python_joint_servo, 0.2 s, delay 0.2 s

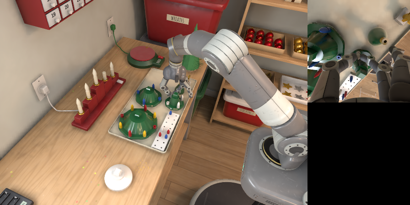R joints -10 45 -51 99 23 66 76, 565 -248 55, 0 0 -100, -87 -50 0, 7, tips 0 -17 175, 30 95 176, 0 13 178, -30 95 176. Torso joints 743. Camera 322 626 896, 26 -65 -72, -92 -40 3
arm.servo_j([-0.181, 0.783, -0.882, 1.731, 0.401, 1.151, 1.328])
arm.gripper.move(0.007)
arm.move_thumb(0.000, -0.017, 0.175)
arm.move_index(0.030, 0.095, 0.176)
arm.move_middle(0.000, 0.013, 0.178)
arm.move_ring(-0.030, 0.095, 0.176)
torso.move(0.743)

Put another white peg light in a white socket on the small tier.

arm.servo_j([-0.186, 0.772, -0.889, 1.730, 0.388, 1.163, 1.330])
arm.gripper.move(0.014)
arm.move_thumb(0.000, -0.022, 0.175)
arm.move_index(0.030, 0.094, 0.176)
arm.move_middle(0.000, 0.017, 0.177)
arm.move_ring(-0.030, 0.094, 0.176)
